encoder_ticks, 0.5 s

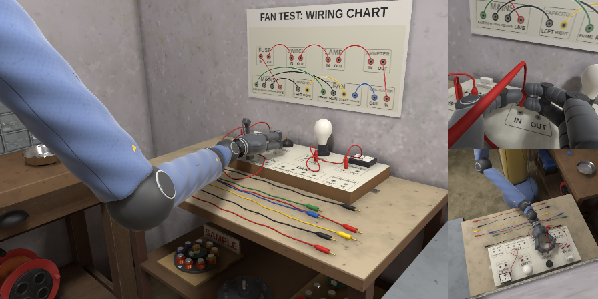R joints 23 19 -36 72 23 -9 114, 1051 -225 88, 100 1 -9, 2 -100 9, 2, tips 0 -13 159, 15 11 159, -15 11 160. Torso joints 920. Base. Camera -93 -909 496, 75 58 -32, 60 -80 -4
2311,2264,1637,2864,2315,1942,3346,2,0,-13,159,15,11,159,-15,11,160,920,0,0,2048

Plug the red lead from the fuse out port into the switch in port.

2320,2264,1623,2843,2321,1951,3359,0,0,3,148,15,-1,153,-15,-3,152,920,0,0,2048
